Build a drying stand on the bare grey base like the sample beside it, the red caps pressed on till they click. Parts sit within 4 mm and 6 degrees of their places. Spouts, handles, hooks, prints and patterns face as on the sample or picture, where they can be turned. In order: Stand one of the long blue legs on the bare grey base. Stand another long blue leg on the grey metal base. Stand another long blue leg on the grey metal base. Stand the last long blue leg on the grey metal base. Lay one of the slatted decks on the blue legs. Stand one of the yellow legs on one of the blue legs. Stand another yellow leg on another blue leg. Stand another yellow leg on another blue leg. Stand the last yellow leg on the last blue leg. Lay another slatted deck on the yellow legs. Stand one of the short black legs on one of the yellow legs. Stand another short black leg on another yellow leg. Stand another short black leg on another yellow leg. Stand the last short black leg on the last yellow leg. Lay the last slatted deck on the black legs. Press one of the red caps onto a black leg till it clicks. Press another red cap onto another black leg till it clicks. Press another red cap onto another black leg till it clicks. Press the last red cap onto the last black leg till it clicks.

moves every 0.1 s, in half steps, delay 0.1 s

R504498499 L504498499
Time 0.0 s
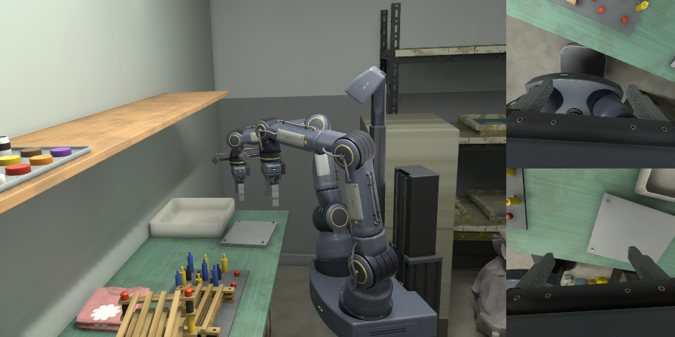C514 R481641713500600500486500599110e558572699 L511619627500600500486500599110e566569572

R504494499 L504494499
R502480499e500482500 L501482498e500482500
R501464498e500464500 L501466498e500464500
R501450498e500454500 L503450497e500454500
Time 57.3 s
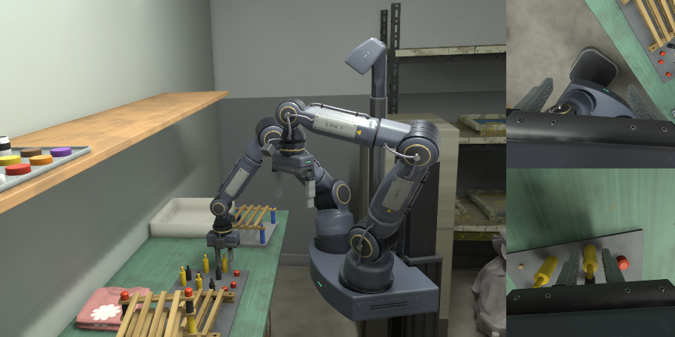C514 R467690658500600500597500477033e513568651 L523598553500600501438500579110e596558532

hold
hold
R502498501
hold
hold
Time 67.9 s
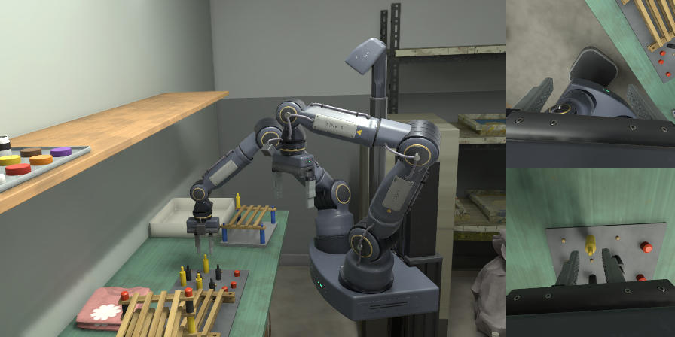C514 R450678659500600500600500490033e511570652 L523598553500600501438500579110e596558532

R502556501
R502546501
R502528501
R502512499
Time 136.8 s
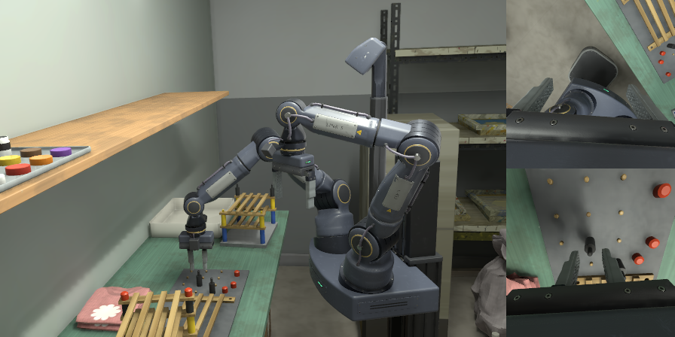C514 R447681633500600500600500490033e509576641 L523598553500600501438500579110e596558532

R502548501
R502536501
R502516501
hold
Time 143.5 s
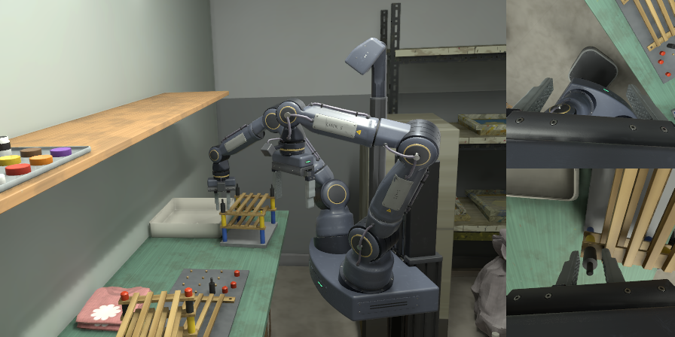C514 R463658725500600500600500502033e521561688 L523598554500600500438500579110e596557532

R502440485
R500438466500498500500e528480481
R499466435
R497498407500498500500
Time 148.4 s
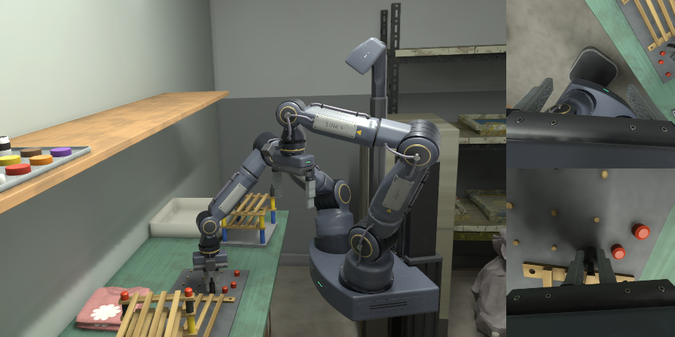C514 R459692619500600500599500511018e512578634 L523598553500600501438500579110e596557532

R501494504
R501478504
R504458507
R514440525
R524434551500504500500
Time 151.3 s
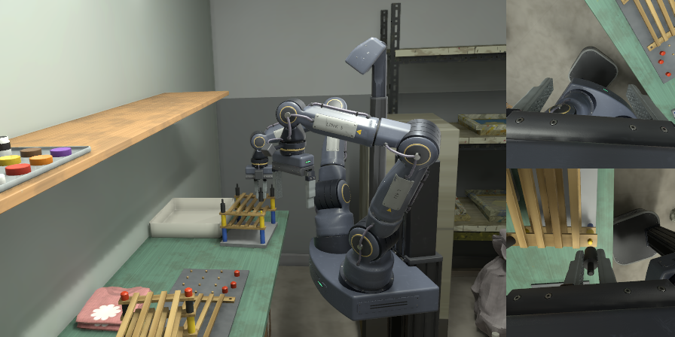C514 R502644716500600500599500487018e577562719 L523598554500600500438500579110e596557532

hold
hold
R499500496
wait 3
R502516499
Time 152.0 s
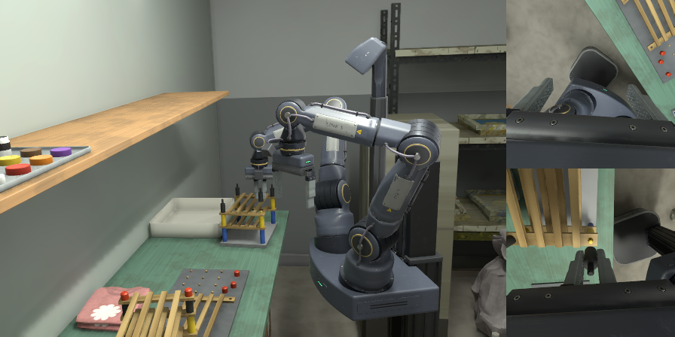C514 R502644716500600500599500487018e576561719 L523598554500600500438500579110e596557532

R502532499
R502540499e481492491
R500538500e481494491
R502532499e481494491
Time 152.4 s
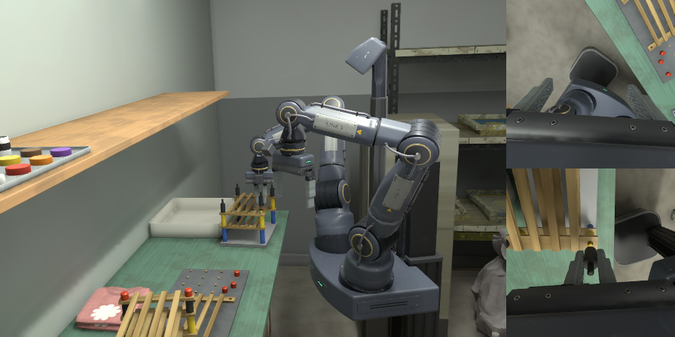C514 R502650716500600500599500487018e574560718 L523598554500600500438500579110e596557532

R502522499e485494492
R502518499e486496496
R500520500
R502522499 L502500499
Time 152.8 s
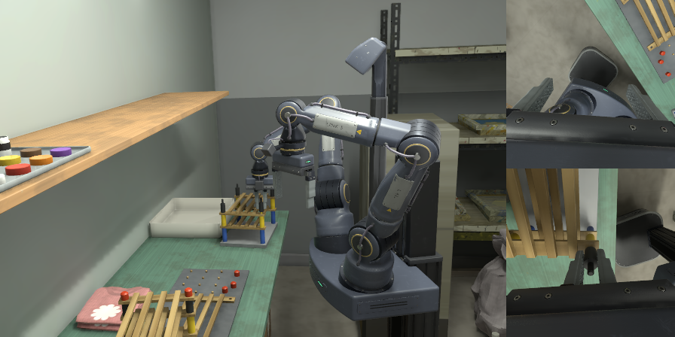C514 R502656716500600500599500487018e571559716 L523598554500600500438500579110e596557532

R502522499
R504518499
hold
hold
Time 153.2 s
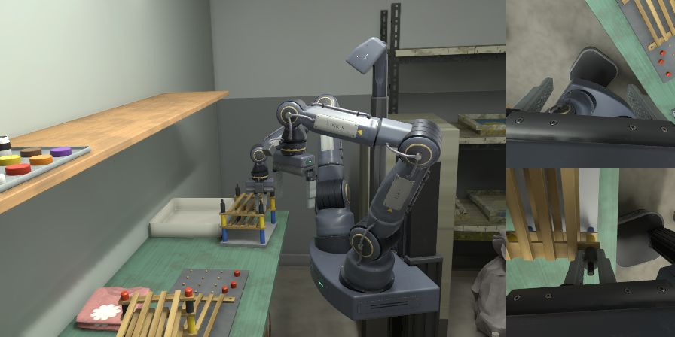C514 R502657716500600500599500487018e568558716 L523598553500600501438499579110e596557532

R504508499
R504502499500502500515
R504500499
R502500499500500500500
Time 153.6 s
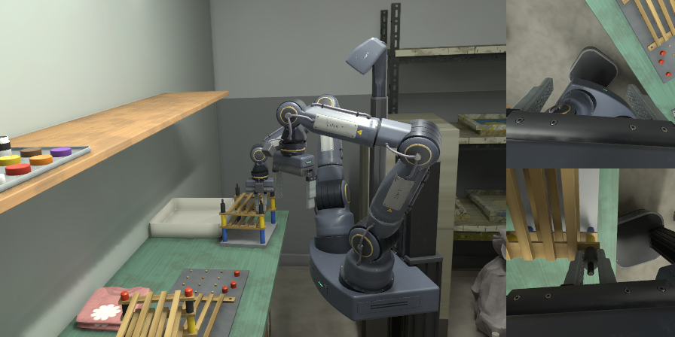C514 R502657716500600500599500487018e569558715 L523598554500600501438500579110e596557532

hold
hold
hold
R502496499
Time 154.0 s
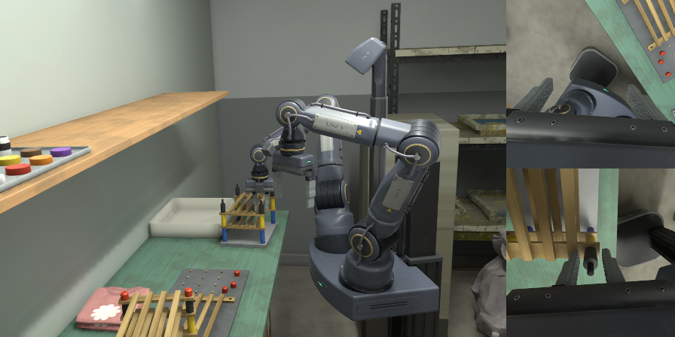C514 R502658715500600500599500487033e569558715 L523598554500600500438500579110e596557532

R502480499
R502460499
R500436492
R494426479e527512515
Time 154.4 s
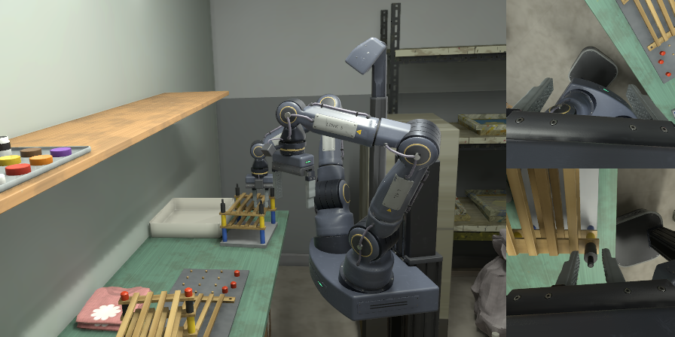C514 R502652715500600500599500487033e571558715 L523598554500600500438500579110e596557532

R481446451e497498497
R469478426500500500527e463478467
R462508407e437460431
R460524401
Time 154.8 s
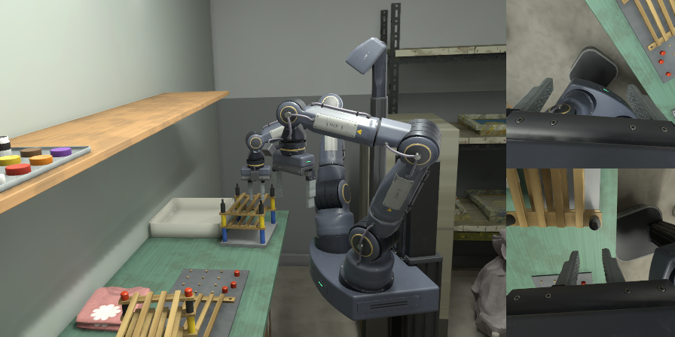C514 R497643704500600500599500487033e571557714 L523598554500600500438500579110e596557532

R460532401
R460534401
R460534403
R460532401
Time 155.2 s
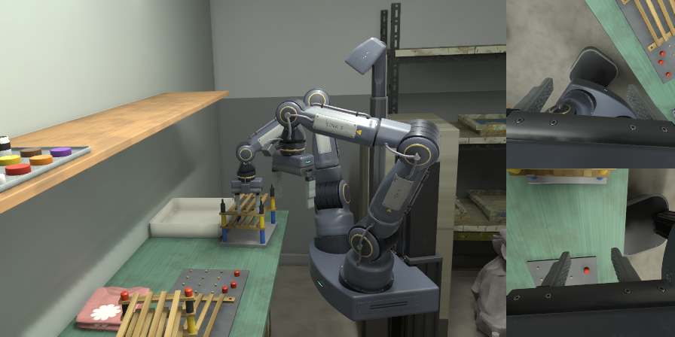C514 R489650683500600501599500487060e556548690 L523598553500600500438500579110e596557532

R460532401
R458532402
R460534403
R460532403
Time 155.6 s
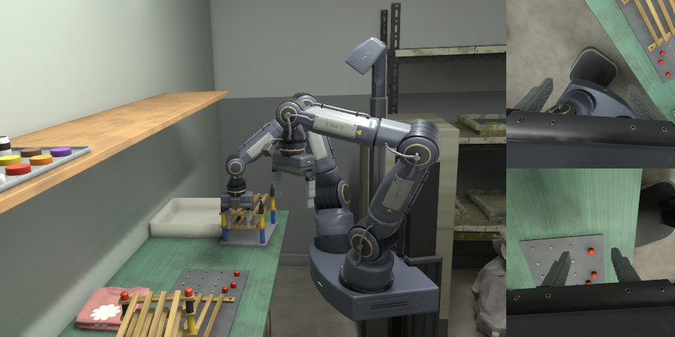C514 R480657663500600501599500487060e542549670 L523598553500600500438500579110e596557532

R460532403
R458532404
R460532403
R460532401
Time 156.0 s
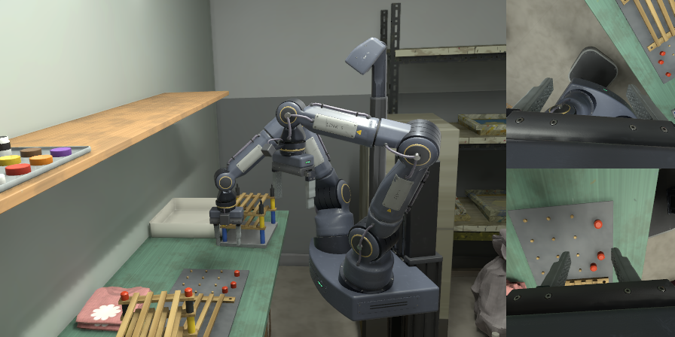C514 R471664642500600501599500487060e532555654 L523598553500600500438500579110e596557532

R461532405
R460532403
R461532405
R460530408
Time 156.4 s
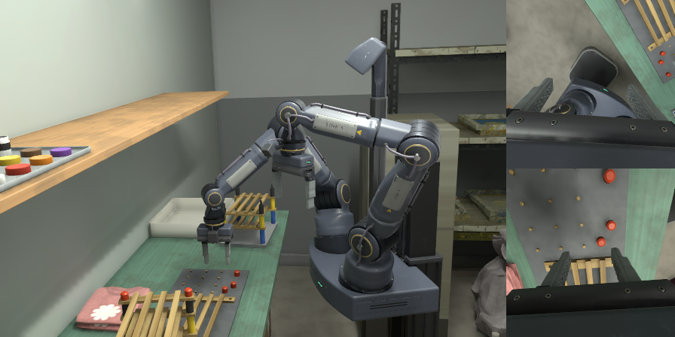C514 R463671621500600501599500487060e524564639 L523598553500600501438500579110e596557532

R463530411
R466528416
R475520437
R484512461
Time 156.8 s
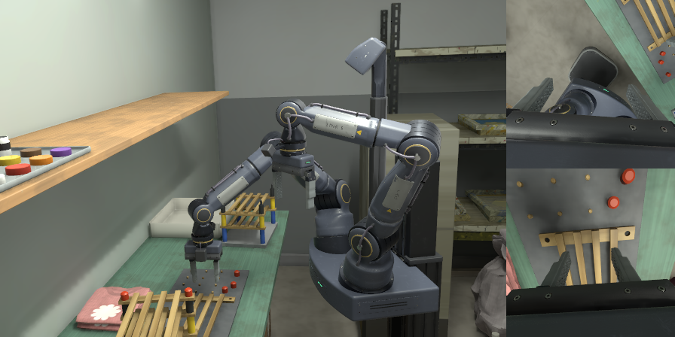C514 R455678603501600501599500487060e518576628 L523598553500600501438500579110e596558532

R493504483
R499502496
hold
hold
hold
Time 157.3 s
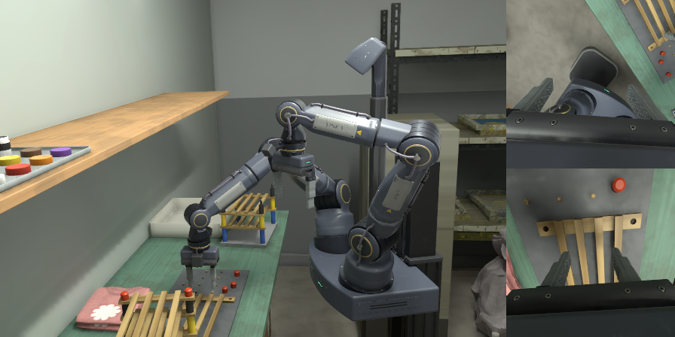C514 R453679599500600500599500487060e516581625 L523598553500600501438500579110e596558532

hold
R501496504
R502496506
hold
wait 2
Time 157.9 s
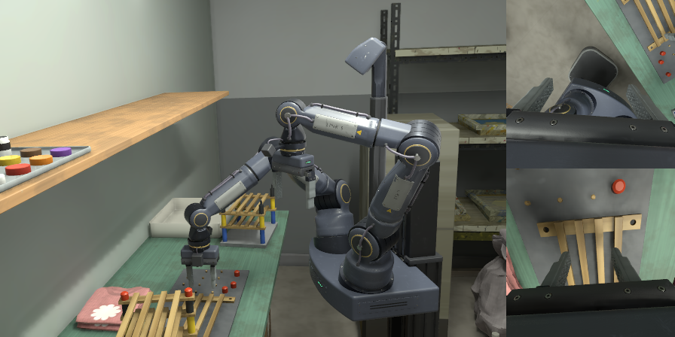C514 R453679600500600500599500487060e516580625 L523598553500600501438500579110e596557532

R499502484
R495504464
R494508437
R491512421
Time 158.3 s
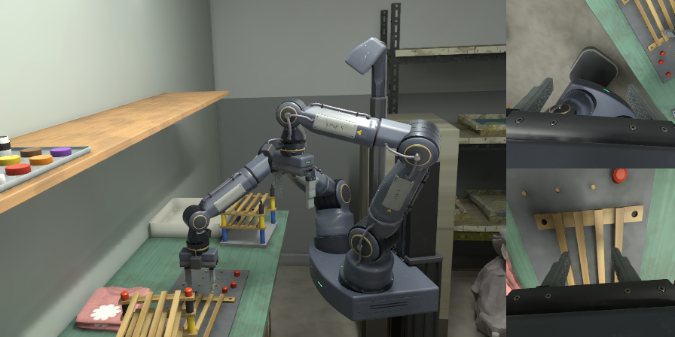C514 R453680595500600500599500487060e516582624 L523598553500600501438500579110e596557532

R491530421
R494544437
R497550463
R500544485
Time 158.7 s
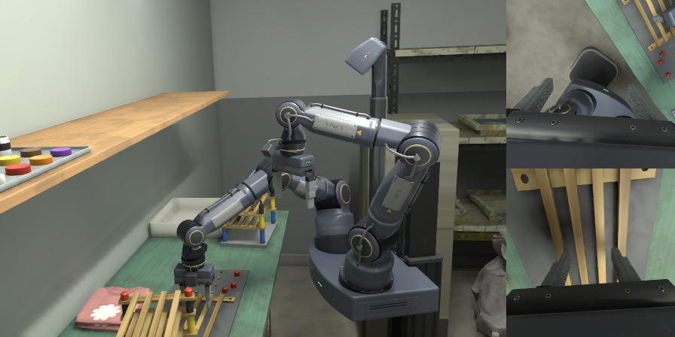C514 R451687579500600501599500487060e513595616 L523598553500600501438500579110e596558532

R500536500
R501528502
R501516504
hold
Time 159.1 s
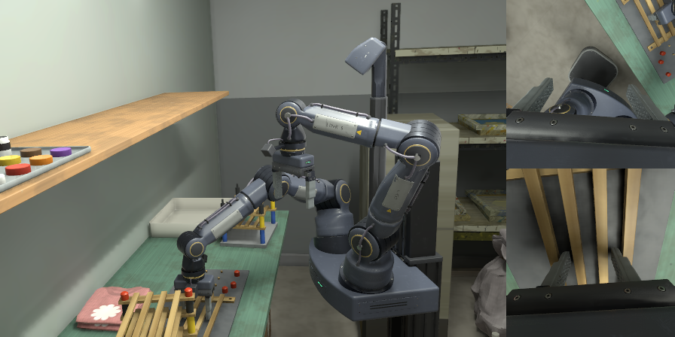C514 R451694578500600500599500487060e511600615 L523598553500600501438500579110e596557532

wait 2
R502498501500500500460
R502498501500500500460
R501498502500500500460
R501498502
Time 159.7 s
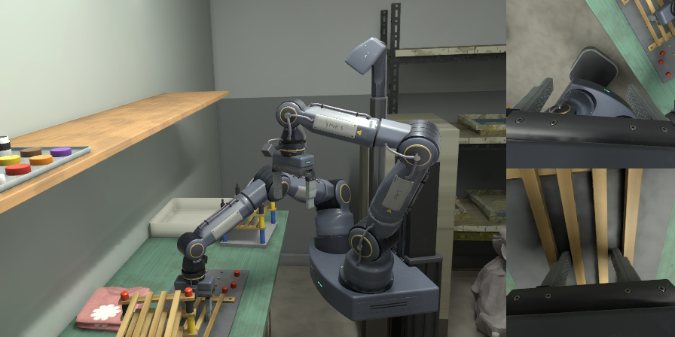C514 R451694579500600500599500487060e511601615 L523598553500600501438500579110e596557532

R501498502500502500460
R502498501500500500490
R503488503500500500490
R501468504498500501490
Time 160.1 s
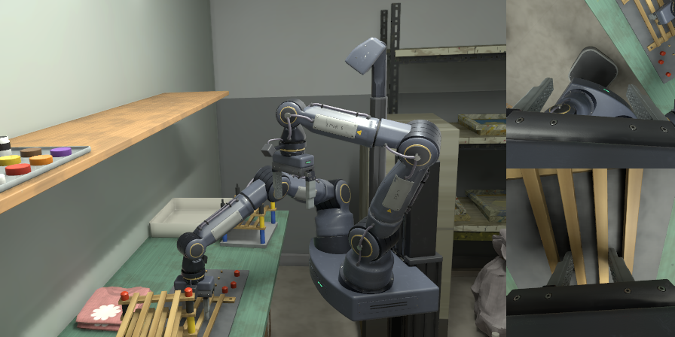C514 R450694578500600500599500486049e511601614 L523598553500600501438500579110e596557532

R503438511
R508414527500500500500
R513412550
R519426578500502500500
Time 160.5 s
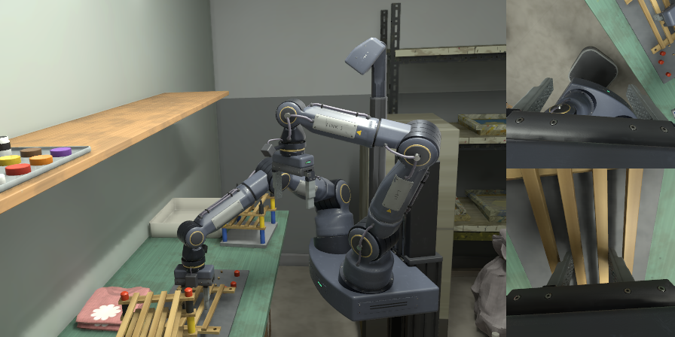C514 R451684581500600500599500486049e513593617 L523598553500600501438500579110e596557532

R524442599
R526454607
R526458613502502499500
R527462611
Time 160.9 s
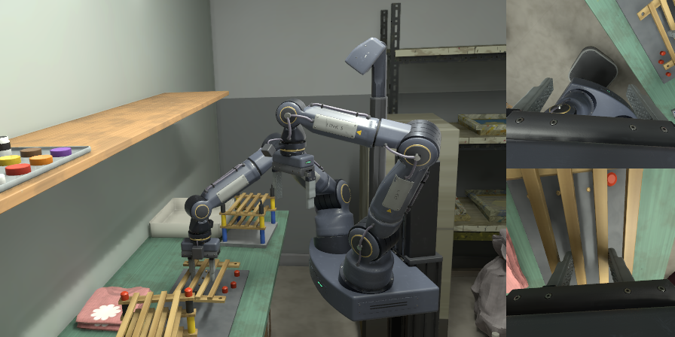C514 R455671599500600499599500486049e519575628 L523598553500600501438500579110e596557532

R527460611e529446556
R527460611500502500500
R527460609
R525460611500502500500
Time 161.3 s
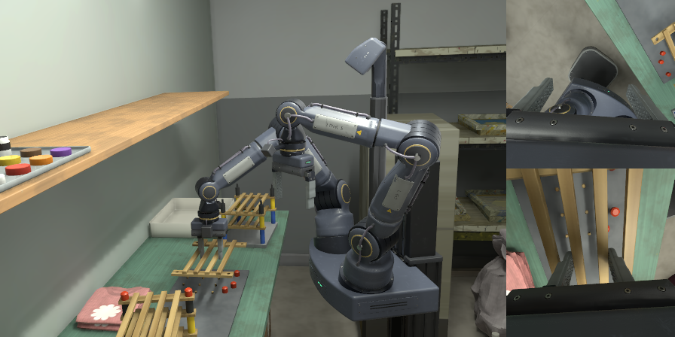C514 R461663622500600500599500485049e525563640 L523598553500600501438500579110e596558532

R525462610502502499500
R525460611502502499500
R528460613
R527460611500502500500
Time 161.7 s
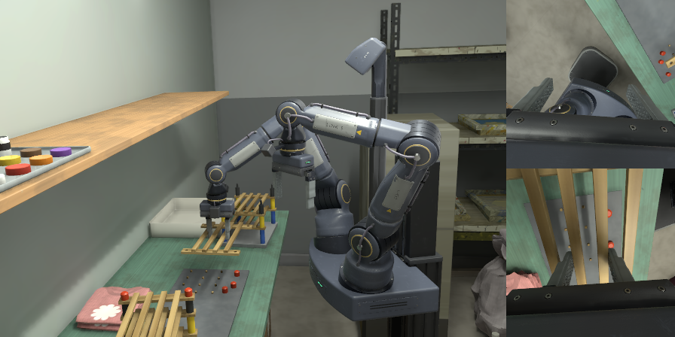C514 R466655645500600500599500483049e532555654 L523598553500600501438500579110e596558532

R527462609500504500500
R526462607
R527460611
R527460609502502499500
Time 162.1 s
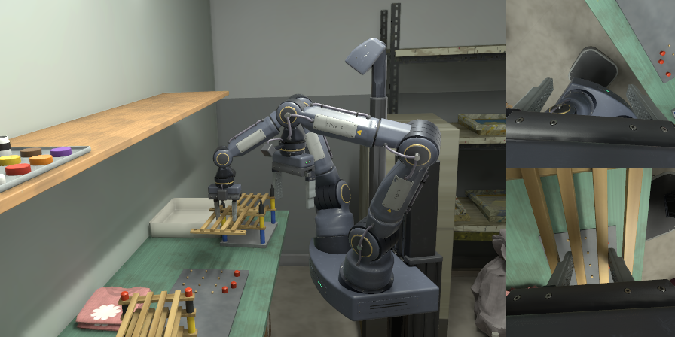C514 R471647668500600500598500482049e540550670 L523598553500600501438500579110e596558532

R526460607
R525460610
R527462609500502500500
R527462609
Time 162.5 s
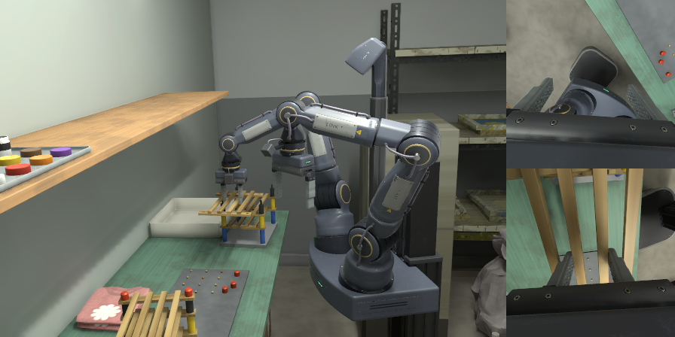C514 R476639690500600500598500481049e548549683 L523598553500600501438500579110e596557532

R527460611500502500500
R526460607
R526460607502502499500
R526460607
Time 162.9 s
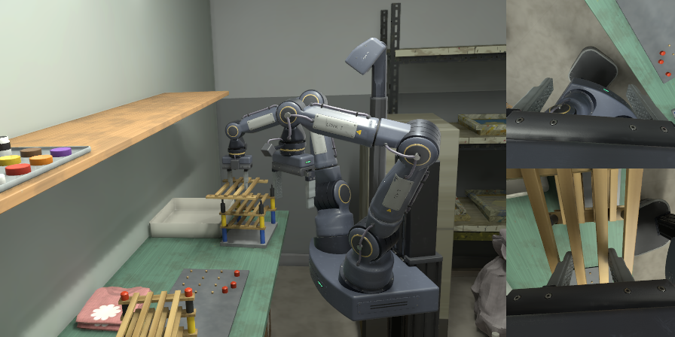C514 R481631713500600500598500480049e553549692 L523598554500600501438500579110e596557532

R527462609500502500500
R527464609500502500500
R523484597502502499500
R521516583502502499500
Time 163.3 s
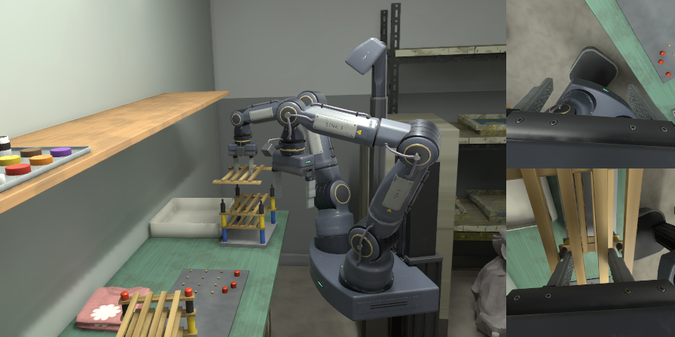C514 R487624736500600499598500478049e550550693 L523598554500600500438500579110e596558532

R515554558
R507582531
R502582508
R504564499
